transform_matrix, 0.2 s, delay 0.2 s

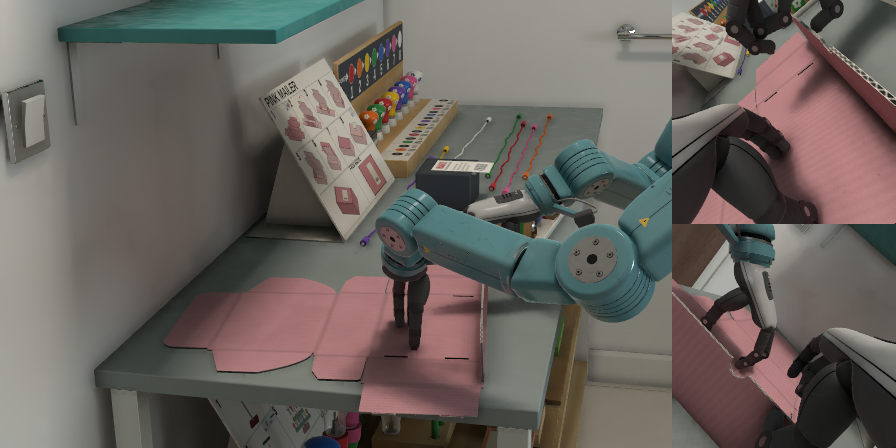R 461 -46 75, 37 8 -93, 90 22 38, 27, tips 16 18 106, 16 77 108, 6 43 74. L 537 59 17, 1 0 -100, -26 97 -1, 62, tips 15 -7 124, 21 -84 125, 4 -85 125. Base. Camera 331 1531 653, 20 -93 -30, -98 -20 -3
right matrix: -0.239 0.899 0.367 0.461 0.971 0.224 0.082 -0.046 -0.009 0.376 -0.927 0.075; gripper: 0.027; thumb: 0.016 0.018 0.106; index: 0.016 0.077 0.108; middle: 0.006 0.043 0.074
left matrix: -0.966 -0.257 0.013 0.537 -0.257 0.966 -0.005 0.059 -0.011 -0.008 -1.000 0.017; gripper: 0.062; thumb: 0.015 -0.007 0.124; index: 0.021 -0.084 0.125; middle: 0.004 -0.085 0.125
base: 0.000 0.000 0.000

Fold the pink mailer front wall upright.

right matrix: -0.239 0.942 0.237 0.503 0.971 0.234 0.051 -0.044 -0.007 0.243 -0.970 0.049; gripper: 0.028; thumb: 0.015 0.016 0.106; index: 0.016 0.078 0.107
left matrix: -0.967 -0.256 -0.001 0.534 -0.256 0.967 0.001 0.061 0.001 0.001 -1.000 0.006; gripper: 0.061; thumb: 0.017 -0.010 0.124; index: 0.022 -0.084 0.125; middle: 0.004 -0.085 0.126
base: 0.000 0.000 -0.001
